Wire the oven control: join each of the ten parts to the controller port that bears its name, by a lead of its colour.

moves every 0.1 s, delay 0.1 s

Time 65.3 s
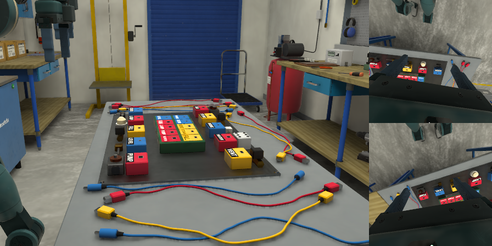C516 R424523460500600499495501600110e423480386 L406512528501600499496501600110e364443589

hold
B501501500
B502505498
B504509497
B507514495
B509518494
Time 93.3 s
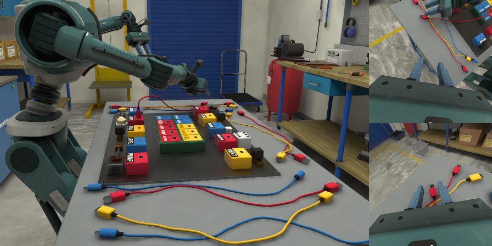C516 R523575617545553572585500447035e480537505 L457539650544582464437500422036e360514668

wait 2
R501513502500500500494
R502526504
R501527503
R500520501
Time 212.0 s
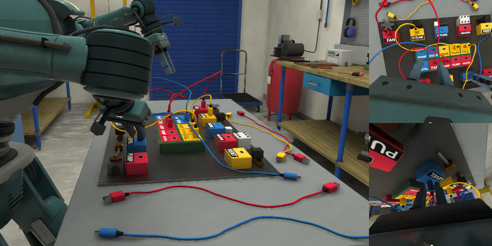C516 R471573466520577560407496536021e480514363 L491539523542591492482500402036e408509567

R501459499494500503500 L526492466499499495500
R500453497489501505500 L529493461499498496500
R499450494487503505500 L531494460499498496500
R498451489487505505500 L532495459499498495500
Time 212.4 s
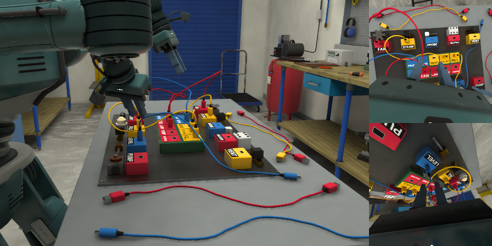C516 R472554465518584551408496538021e479494366 L503536508547588492484500401036e431507565

R498455480488506506500 L531497459500498495500
R498462470489507506515 L531498459500499495500e552496479
R499472461490509506500 L532500458499499495500e548494476
R499481454491510505500 L532501458499498495500
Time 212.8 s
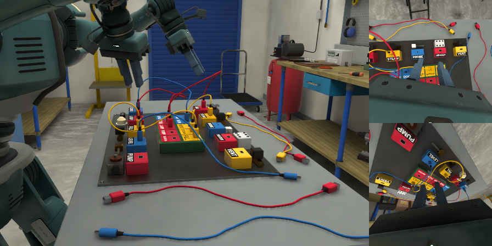C516 R471535455515593534413496548030e475481361 L517535490554584493486500401036e454505556

R499490450492511505500 L531503459499498495500
R500495449492512505500 L531505459500499496500
R500499448492512505500e484498464 L531507459500499496500
R499501448493512506500e482500462 L531508459499499495500
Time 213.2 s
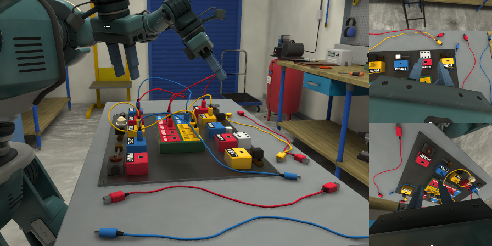C516 R470530433512597520422497563036e469479345 L531537471559581494489500401036e473505541

R499503448494512506500e480503461 L531511460499499495500
R499504448494513505500 L530514461500498495500
R499505449495513505500 L530517462500498495500
R499505449495513505500 L529520462499499495500
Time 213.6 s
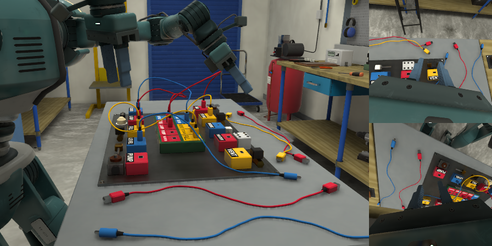C516 R470531410507599510436497577036e459482328 L545542453564576495492500400036e485508524

R499505449495514505500e470510465 L528525465499499495500
R500505449496514505500e467511467 L526529467500498495500
R500505449497513505500e465514469 L523535471500498495500
R499506449497513505500e464516472 L520540475500499495500
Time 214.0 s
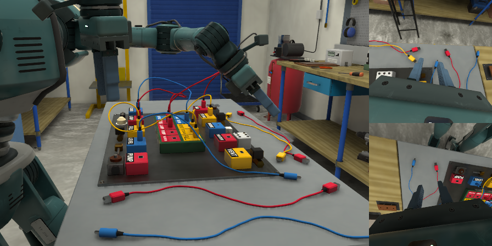C516 R469533387501600504454497588036e444488313 L557553437570572496495500400036e491515508

R499506450497514504500e464516476 L515542482500499495500
R499505450497514504500e464516479 L510541489499499496500
R499506449497514505500e466517483 L505536495499499496500
R500506450498514505500e466517485 L502529498500499496500
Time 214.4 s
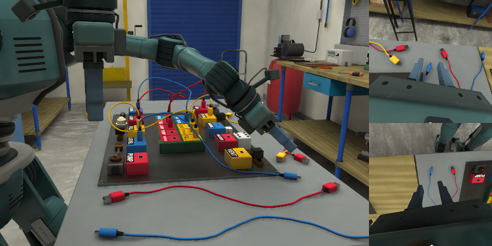C516 R468536365494600501473497596036e428495303 L562571430574567497497500400036e491525499

R500506450498514504500e468514489 L501516500500499497500
R499506449498514504500e470511492 L500505500
R499505450498514504500e474511494
R500505453499514504500
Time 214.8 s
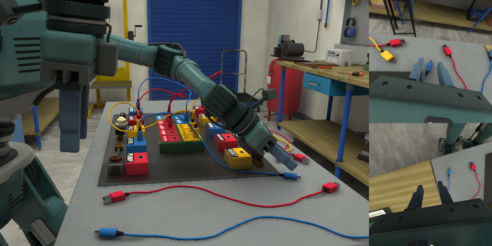C516 R468539342487599501495498600036e414501299 L563577430577564498498500400036e490527498

R501505459499514503500
R500504467499513503500
R500502481499508502500
hold
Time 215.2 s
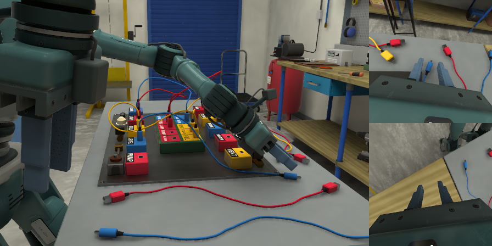C516 R468541326482598504515499599036e409504298 L563577430577564498498500400036e490527498

hold
hold
R500500500
hold
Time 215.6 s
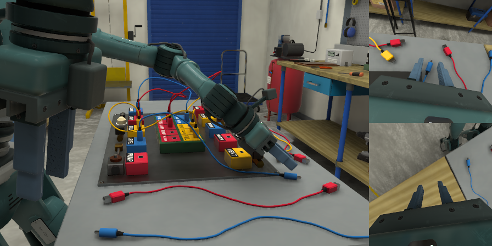C516 R468541325482598503516499599036e409504298 L563577430576564498498500400036e490527498

hold
L501508500500500500490
L503516499500499500500
L502517499
L501513500
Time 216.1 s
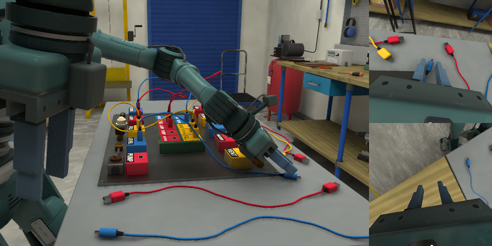C516 R468541325482598503516499599036e409504298 L564582429576564499499500400026e490530496

L500509500
L500505500
hold
L500501500
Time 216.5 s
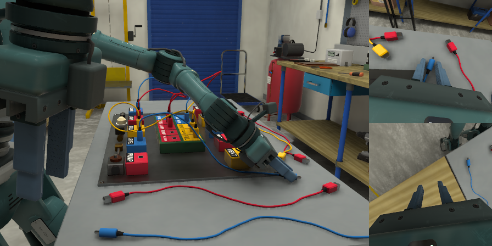C516 R468541326483598503516499599036e409504298 L564585429576564499499500400026e489531496

L500501500500499500474
hold
L500500500
hold
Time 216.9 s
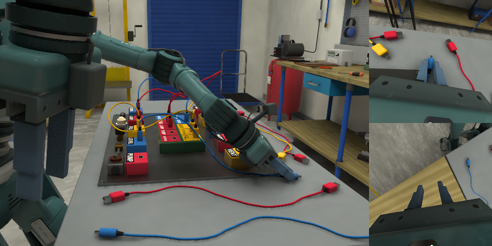C516 R468541325483598503516499599036e409504298 L564585429577564499499500400013e489532495

hold
hold
L499486502500496506500e504487497
L497471505500491511500
L493461509499490513500
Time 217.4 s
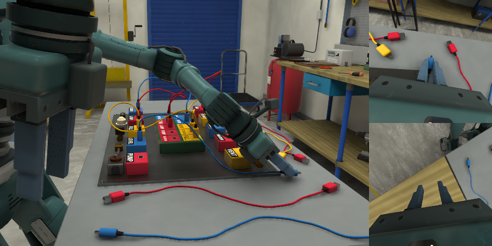C516 R468541326482598503516499599036e409504298 L563579430571570504506500400013e491527494

L487459516499490514500
L483459523498489514500
L478462528498489513500
L475467533497489513500
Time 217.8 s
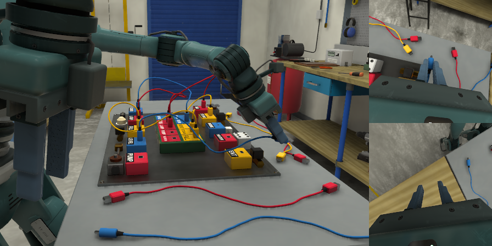C516 R468541326482598503516499599036e409504298 L556561440554583512521500402013e492517501

L473472536497489513500
L472476538496489513500
L470479538496489513500
L469483540495489513500
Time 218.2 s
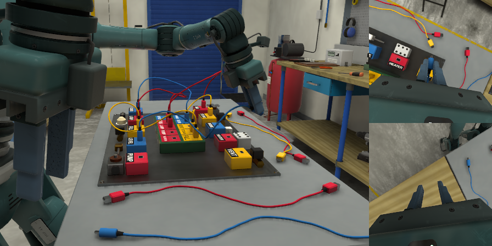C516 R468541326482598503516499599036e409504298 L543550456535593513537499407013e489513514

L469485541495489513500e486489536
L468487542494489513500e482484540
Re499500500 L467489541494489512500e477483541
L467492541493489512500e474491540
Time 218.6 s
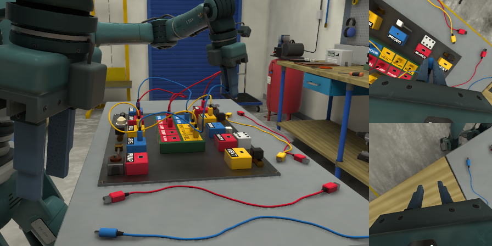C516 R468541326482598503516499599036e409504298 L529544474515598508551499414013e481507531

L467494542493489512500e471499539
L467496543492490511500e467502538
L467498542492490511500
L467500542492489511500
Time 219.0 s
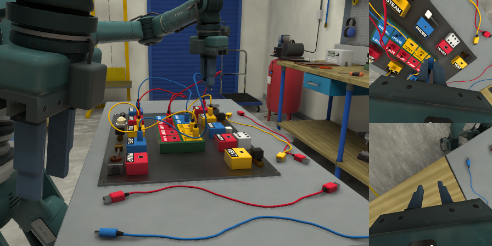C516 R468541326482598503516499599036e409503298 L514542492498600497564499423013e467507548

L467501542491489511500
L467504541490489510500
L467508541490490509500
L468513540490490509500
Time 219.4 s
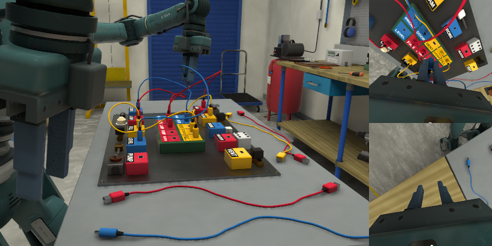C516 R468541326482598503516499599036e409503298 L502543508487598483575499434013e452508558

L469518538490490509500
L473527533490490508500
L478534526489489507500
L486538517489489507500
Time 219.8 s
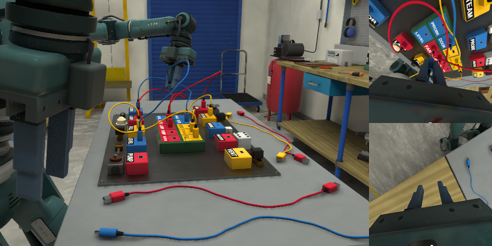C516 R468541326483598503516499599036e409503298 L488555525478590462586499448013e427508566

L493537509489490506500
L498531503489490506500
L499523501489490505500
L500512500493494502500
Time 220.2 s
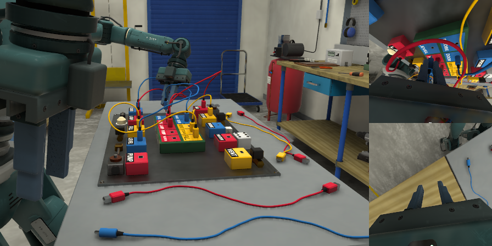C516 R468541326482598503516499599036e409503298 L486569527478580444593499462013e425508566

hold
hold
hold
L500500500
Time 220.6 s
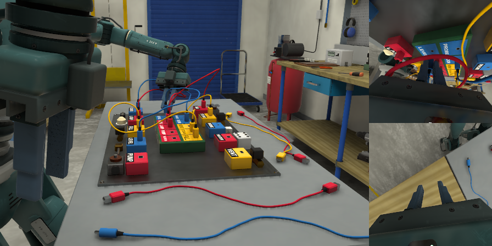C516 R468541326482598503516499599036e409503298 L486570527479579442593498464013e425508566

hold
hold
hold
hold
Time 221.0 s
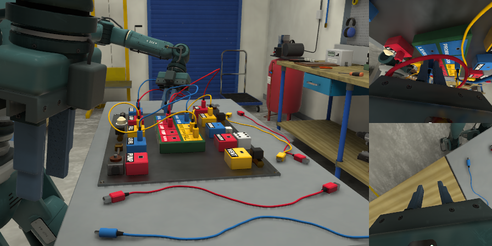C516 R468541326482598503516499599036e409503298 L486570527479579442593498464013e425508566

hold
hold
hold
L501501503
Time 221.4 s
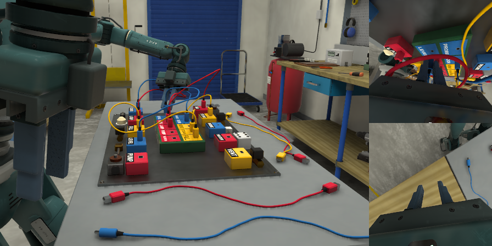C516 R468541326482598503516499599036e409503298 L486570527479579442593498464013e425508566

L501503506
L501505505
L500506502
L500510500
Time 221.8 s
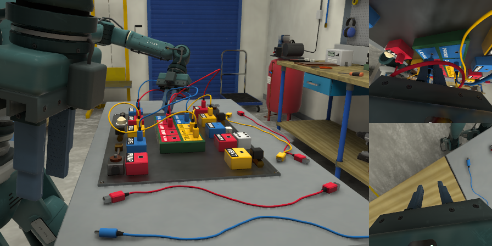C516 R468541326482598503516499599036e409503298 L486571529479579442593498464013e425508566

L500513500
L499510500
hold
hold
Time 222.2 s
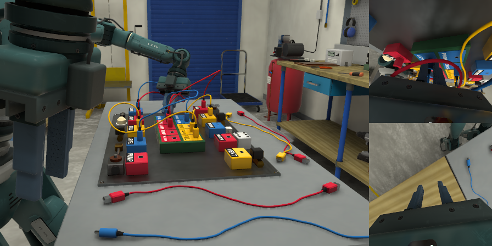C516 R468541325483598503516499599036e409503298 L486574529479578442593498464013e426509566

hold
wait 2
L499508500
L499512500
L499512500
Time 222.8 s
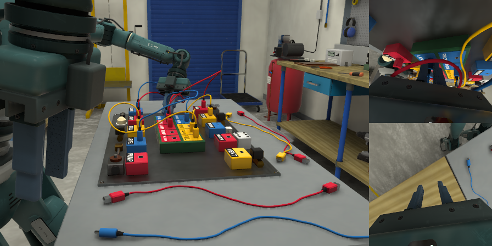C516 R467541325483598504516499599036e409503298 L487575529479578441593498464013e427509566

hold
hold
L499506499
L499500499
L499498499
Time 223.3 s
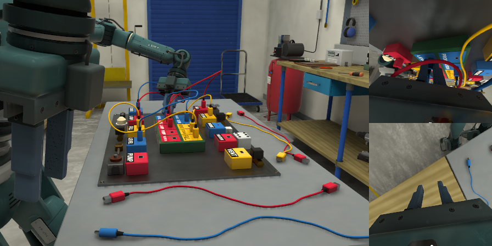C516 R468541325482598503516499599036e409503298 L487575529479578441593498464013e427509566

hold
hold
hold
L500498500500500500510
L500498500500500500508
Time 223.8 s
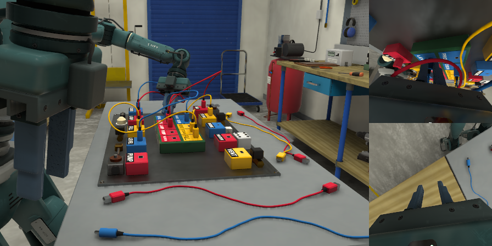C516 R468541326482598503516499599036e409503298 L486574529479579442593498464013e426509566

hold
hold
hold
hold
R500501508501499503500 L500497500
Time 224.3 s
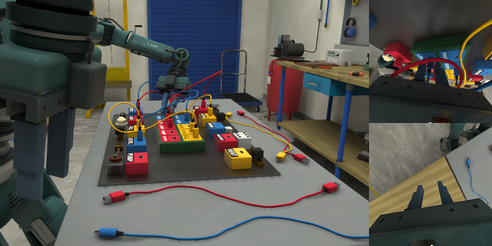C516 R468541326483598503516499599036e409503298 L486574529479579442593498464021e426508566

R500502523501496508500 L500489500
R501504537501494511500 L500482500503501499500
R500507545501494512500 L500478500510501497500
R500510548501495512500 L500475500515502494500
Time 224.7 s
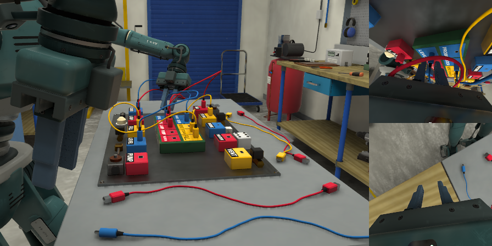C516 R468542337470595503510500600036e422500300 L486568529480582446593498463021e424507566

R500512549501495512500 L500473500516504493500e492499502
R500514549501494512500e545496519 L501472501516505493500e496501501
R500515549501494512500e546497523 L501471501515506493500
R500516548501495512500e546501527 L501471500513508493515
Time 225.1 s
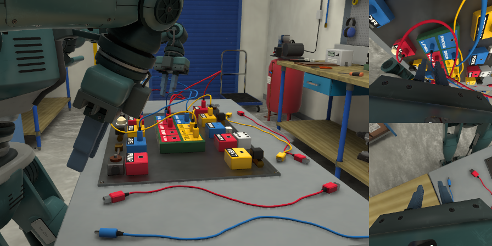C516 R468548359453588500501500600036e442498309 L487556529487594469590498457021e421506567

R500518548500495512500e545507530 L501471500513510494500
R500519547500495512500e543510534 L501472500512511494500
R501521547500495511500e541513539 L501472500511512493500
R500522546500495511500e538517543 L501471499510512493500
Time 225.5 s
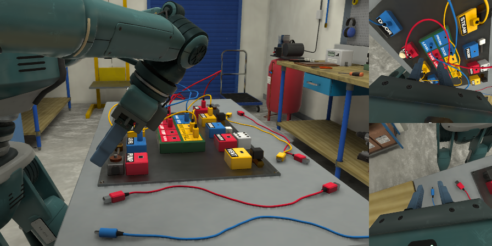C516 R468556380437578495493500600036e462503325 L487543529494599489583499444036e424506566

R500524545499495512500e534521545 L502471498509513493500
R500526541499495512500e529523547 L503478497508514493500
R500527536499494511500 L505490495508514493500
R500526528498494511500 L506502493507515493500
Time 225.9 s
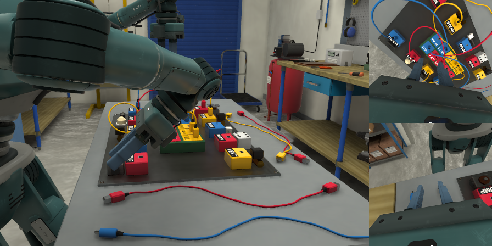C516 R468565397426566489486500599036e473510340 L488532529503600502571499430036e428506566

R500524519498495511500 L506513493505515493500
R500517510499496508500e506513525 L504518495504515493500
R500508503499498504500e503503513 L503517496504516493500
L502512497503512494500
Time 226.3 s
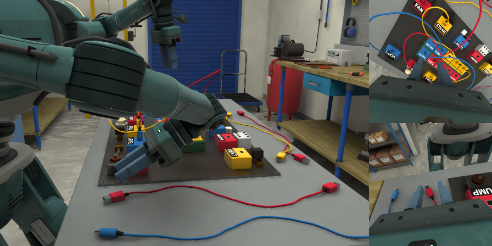C516 R468575406417553481477500597036e478519357 L490537526517598509551499414036e425506566

L501505498
L500501499500501499500
hold
hold
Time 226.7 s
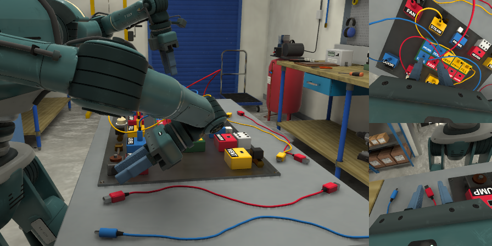C516 R468576406417553481477500597036e478519357 L491540525522597510544499410036e423506566

L500500500
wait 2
R498510495e500498499
R496520491e500498499
R497520493e500503501
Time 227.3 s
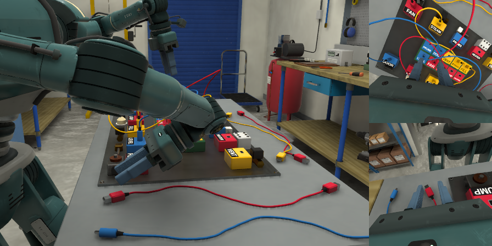C516 R468579404417553481477500597036e478519357 L491540525522597510544499410036e423506566

R499516497
R500512499
R500507500
hold
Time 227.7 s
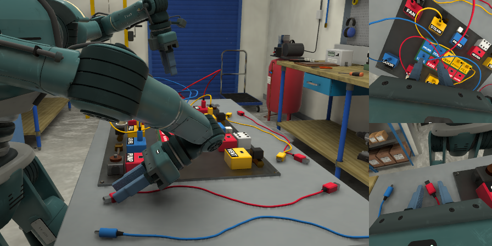C516 R467585403417553481477500597036e478522357 L491540525522597510544499410036e423506566

hold
R500500500500500500464
hold
hold
